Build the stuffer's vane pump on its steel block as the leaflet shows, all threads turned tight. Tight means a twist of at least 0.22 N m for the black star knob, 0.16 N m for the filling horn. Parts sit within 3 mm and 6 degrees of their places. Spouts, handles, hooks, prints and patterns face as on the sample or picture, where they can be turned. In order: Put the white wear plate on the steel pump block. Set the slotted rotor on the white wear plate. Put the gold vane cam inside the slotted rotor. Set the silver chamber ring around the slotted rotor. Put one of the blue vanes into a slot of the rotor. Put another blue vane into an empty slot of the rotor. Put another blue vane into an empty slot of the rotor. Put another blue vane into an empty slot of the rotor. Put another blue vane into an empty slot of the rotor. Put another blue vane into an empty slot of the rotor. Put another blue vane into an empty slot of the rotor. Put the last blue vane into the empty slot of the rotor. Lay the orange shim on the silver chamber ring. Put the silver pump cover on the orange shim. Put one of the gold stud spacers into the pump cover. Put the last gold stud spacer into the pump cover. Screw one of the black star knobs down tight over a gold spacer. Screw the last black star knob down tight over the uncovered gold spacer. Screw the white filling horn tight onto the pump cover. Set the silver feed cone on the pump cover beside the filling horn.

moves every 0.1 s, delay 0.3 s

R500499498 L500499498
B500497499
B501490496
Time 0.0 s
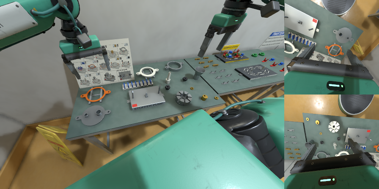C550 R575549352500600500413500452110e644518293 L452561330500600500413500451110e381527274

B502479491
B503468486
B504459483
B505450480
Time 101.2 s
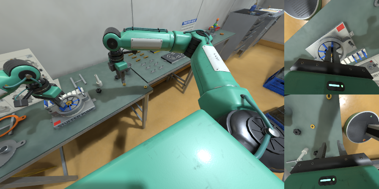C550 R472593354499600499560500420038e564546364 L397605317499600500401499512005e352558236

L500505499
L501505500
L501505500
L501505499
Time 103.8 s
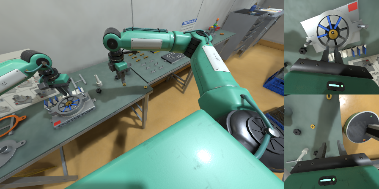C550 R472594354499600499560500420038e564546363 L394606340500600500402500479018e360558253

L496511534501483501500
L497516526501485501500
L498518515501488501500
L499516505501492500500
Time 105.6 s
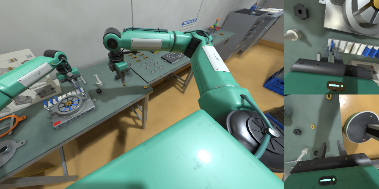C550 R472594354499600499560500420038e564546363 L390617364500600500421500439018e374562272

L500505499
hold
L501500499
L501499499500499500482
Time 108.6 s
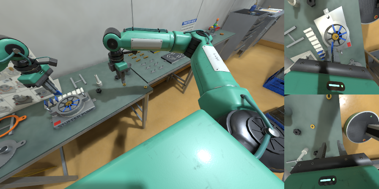C550 R472594354499600499560500420038e564546363 L391589328500600500512500401005e356551244

L501514488500481500500
L501523492500481500500
L500529495500482500500
L500527498500486500500
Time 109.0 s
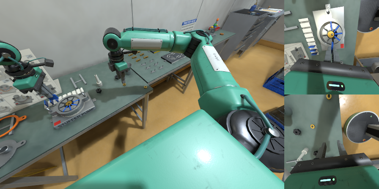C550 R472594354499600499560500420038e564546364 L391590321500600500538500408005e353551238

L501521499500489500500
L502511500
L501503499
hold
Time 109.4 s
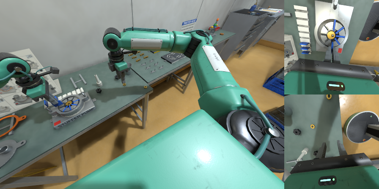C550 R472594354499600499560500420038e564546363 L390601320500600500559500419005e352555235

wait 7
L501500500
hold
L501501500
L501502499
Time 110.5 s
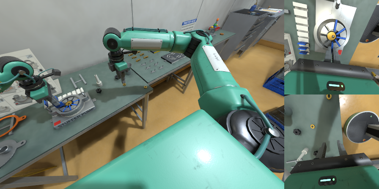C550 R472594354499600499560500420038e564546363 L391603320500600500561500421005e352557235

L501504499
L501505499
L501505499
L501505499
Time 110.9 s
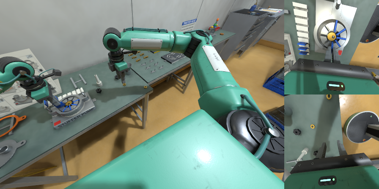C550 R472594354499600499560500420038e564546363 L391604320500600500561500421005e352557235

L501505499
L501505499e500499501
Re499499500 L501505499
L500504500
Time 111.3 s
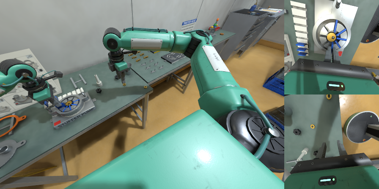C550 R472594354499600499560500420038e564546363 L391606320500600500561500421005e352558235

L501504500
L501506499
L501505499
L500503499
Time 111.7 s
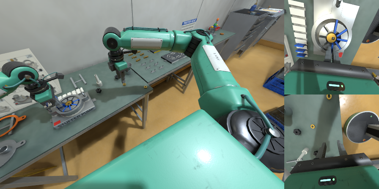C550 R472593354499600499560500420038e564546363 L391609320500600500561500421005e352557235

hold
hold
L501499499501500500510
L501499499501500500509
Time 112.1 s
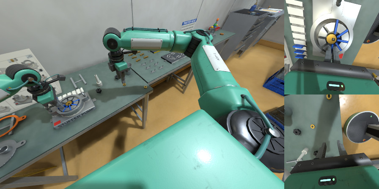C550 R472594354499600499560500420038e564546363 L391611320500600500561500421005e352559235

hold
hold
hold
hold
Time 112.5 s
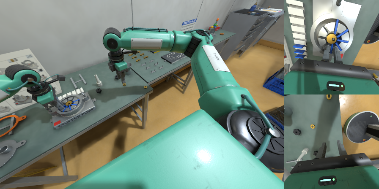C550 R472594354499600499560500420038e564546363 L391611320500600501561501421014e352559235

hold
hold
hold
hold
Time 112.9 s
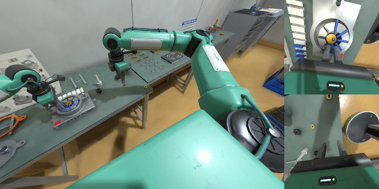C550 R472594354499600499560500420038e564546363 L391611320500600501561501421014e352559235

hold
hold
hold
hold
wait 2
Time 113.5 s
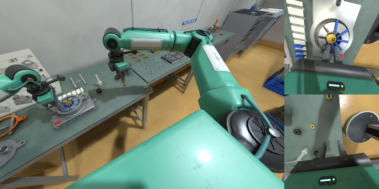C550 R472594354499600499560500420038e564546363 L391611320500600501561501421014e352559235

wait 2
L500491500500499500500
L498483502500496500500
L489481509500484500500
L480487516500471500504
L473496521500462500500
L470503523500459500500
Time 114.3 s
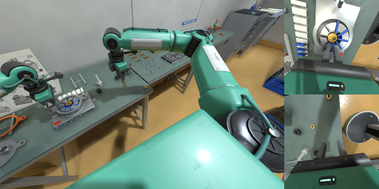C550 R472594354499600499560500420038e564546363 L390607320500600501565501424014e352557235

L469506523500458500500
L470506523500458501500
L470507523500458501500
L471508523500458501500
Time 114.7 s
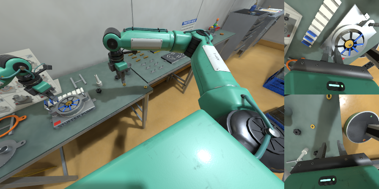C550 R472594354499600499560500420038e564546363 L378606329501600500595500468018e353557238

L475512519501459501500
L480517515501462501500
L488519509501471500500
L496516503500481500500
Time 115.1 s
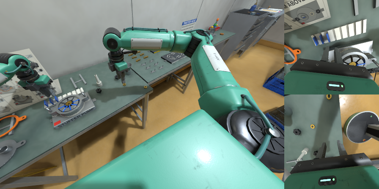C550 R472594354499600499560500420038e564546363 L366609339500600500596500528018e356558245

L500509500500491501500
L501502499
L501499499
L501499499500500500500
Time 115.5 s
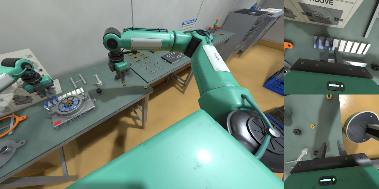C550 R472594354499600499560500420038e564546363 L361617342501600500579500561018e358562249

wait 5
L500501499
L500503499
L501506499
L501508499
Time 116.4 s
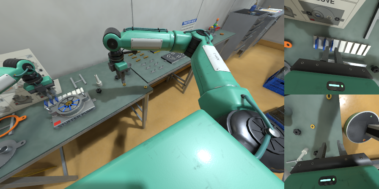C550 R472594354499600499560500420038e564546363 L361617342500600500579500562018e358562249

L501508499
L501505499
hold
hold
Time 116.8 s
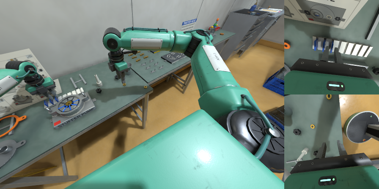C550 R472594354499600499560500420038e564546363 L361620342500600500579500562018e358563249

L501499499500500500482
hold
hold
hold
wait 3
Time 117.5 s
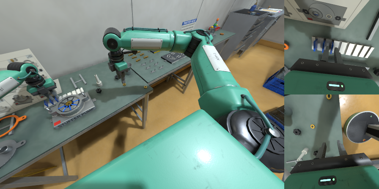C550 R472594354499600499560500420038e564546363 L362621342500600500579500562018e358564249

hold
L500491500501498500500
L501482499501497500500
L503468498500494500500
L506459496500490500500
L512459492500486500500
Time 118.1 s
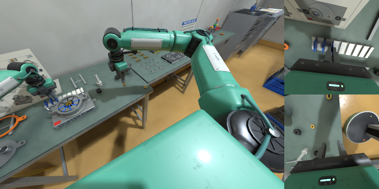C550 R472594354499600499560500420038e564546363 L362620342500600500578500562005e358564249

L519467487500484500500e497485496
Re499499500 L525478484499483500500e497489494
L527486483500482500500
L528491482500482500500
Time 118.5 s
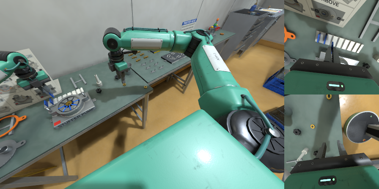C550 R472594354499600499560500420038e564546363 L364606341500600501569499572005e357558247

L528491482500482499500
L529492482499482499500
L528494483499482500500
L524501486500483500500
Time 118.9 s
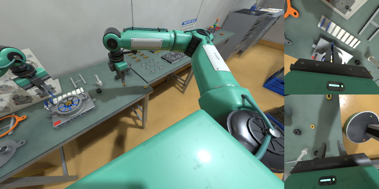C550 R472594354499600499560500420038e564545363 L374599334499600501549500587005e355554243

L518508488500484500500
L510513493500488499500
L504514497500492500500
L501509499500496500500
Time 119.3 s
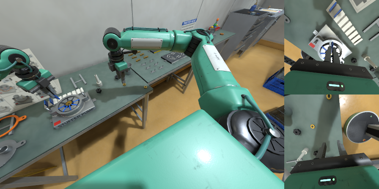C550 R472594354499600499560500420038e564545363 L385598328499600500525500597005e354554241

hold
L501499499
hold
hold
